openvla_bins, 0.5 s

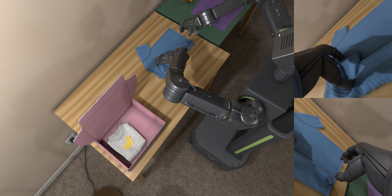R 231 -388 1257, 4 40 92, -78 -57 28, 35, tips 12 15 104, 17 63 105, 3 63 105, -10 63 103, -23 65 92. L 105 -209 1285, 2 39 92, 86 47 -22, 62, tips 13 -2 103, 18 -77 104, 3 -78 105, -10 -71 102, -23 -72 92. Base. Camera 1116, -4 -40 -92

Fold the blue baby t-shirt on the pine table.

128 128 128 128 128 128 111 128 128 128 128 128 128 128 128 128 128 128 128 128 128 128 124 125 129 128 128 128 244 128 132 128 128 125 129 128 128 129 128 123 128 128 124 126 128 128 128
